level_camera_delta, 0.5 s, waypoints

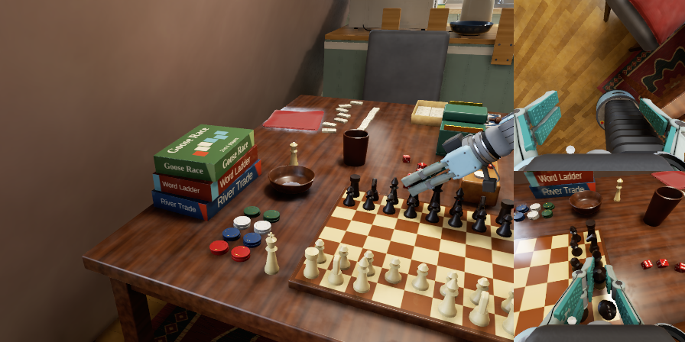R 337 430 811, -60 67 43, 59 1 81, 16. L 313 354 85, 0 100 0, -33 0 94, 120. Camera 510, -2 43 90, 100 3 0

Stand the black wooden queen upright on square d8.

R500505500500500500493
